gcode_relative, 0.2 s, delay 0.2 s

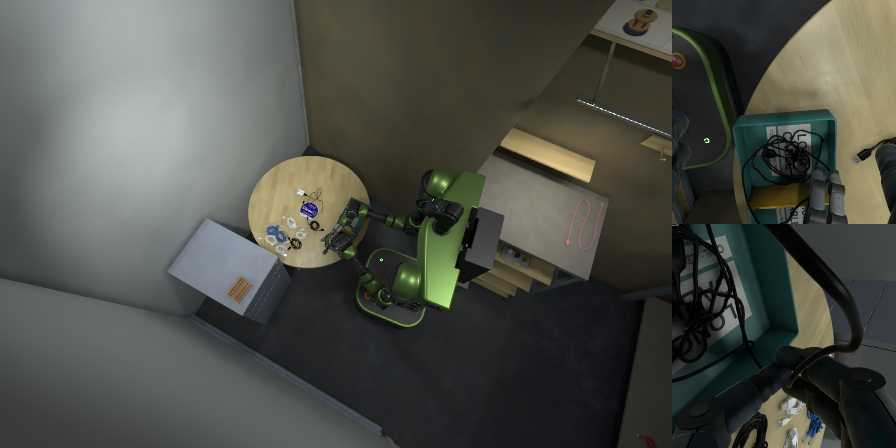R 488 -73 80, 37 73 -57, 16 56 81, 0, tips 0 -3 145, 12 2 146, -12 5 148. L 454 38 174, 0 0 -100, 96 -27 0, 126, tips 0 75 146, 12 -74 147, -12 -74 146. Base. Camera 243 548 1984, 13 -34 -93, -93 -38 1

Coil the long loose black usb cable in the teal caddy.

T1 G91 G1 X-1.1 Y10.7 Z-7.0 A-1.2 B-3.1 C5.3 S0.0
